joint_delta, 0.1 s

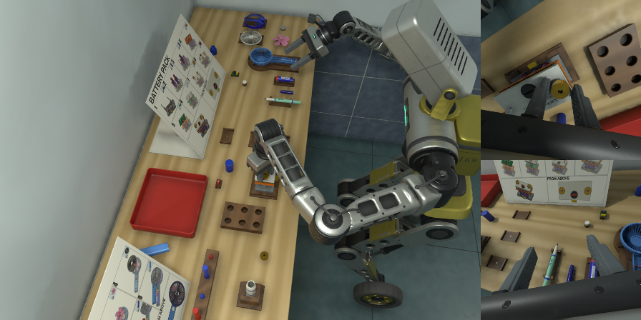R joints 9 56 13 129 -115 74 8, 458 -300 171, 76 31 -57, 38 -93 0, 72. L joints 89 34 -81 90 -91 98 -166, 486 148 106, 0 0 -100, 66 75 0, 32. Torso joints 333. Base. Camera 428 859 1224, 10 -55 -83, -99 -17 -1

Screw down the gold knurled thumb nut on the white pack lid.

L508501490500506494770500 B500500500
